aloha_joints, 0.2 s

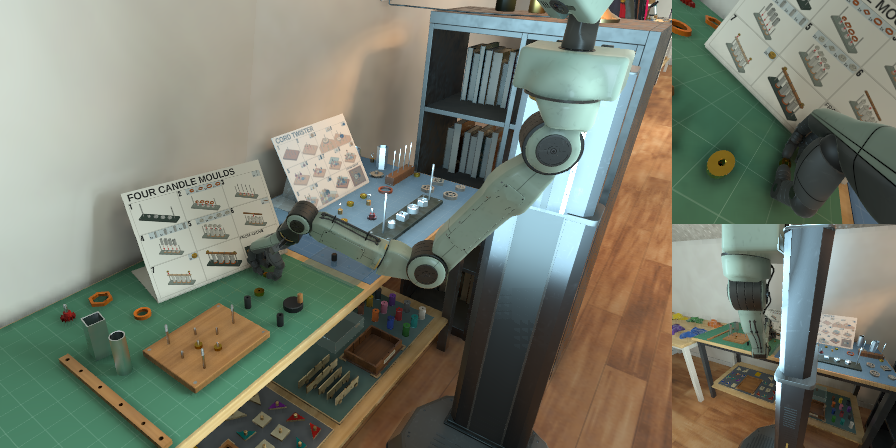R joints 71 26 84 -14 -75 22, 266 -643 -3, 0 0 -100, -6 -100 0, 3, tips 22 39 127, 25 71 129, 8 52 86, -13 48 76. Torso joints 631. Base. Camera 1165 164 821, -74 -47 -47, -55 83 3
[1.245, 0.457, 1.461, -0.241, -1.313, 0.376, 0.03, 0.022, 0.039, 0.127, 0.025, 0.071, 0.129, 0.008, 0.052, 0.086, -0.013, 0.048, 0.076, 0.631, 0.000, 0.000, 0.000]

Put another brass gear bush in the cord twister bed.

[1.245, 0.457, 1.468, -0.240, -1.325, 0.372, 0.00, 0.023, 0.045, 0.126, 0.026, 0.066, 0.127, 0.008, 0.052, 0.082, -0.013, 0.048, 0.074, 0.631, 0.000, 0.000, 0.000]
